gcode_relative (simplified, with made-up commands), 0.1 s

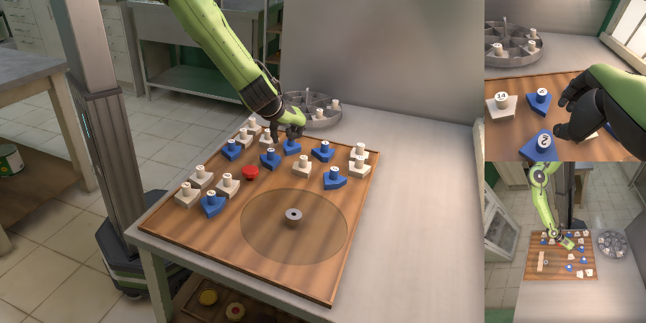R 228 -564 100, 12 28 -95, 97 -24 5, 28, tips 15 25 125, 24 68 125, 6 68 125, -10 40 66. Base. Camera -339 -1163 568, 48 68 -56, 81 -58 -1

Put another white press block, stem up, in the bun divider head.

G91 G1 X-23.3 Y-2.5 Z-0.3 A1.3 B0.3 C1.1 S27.9
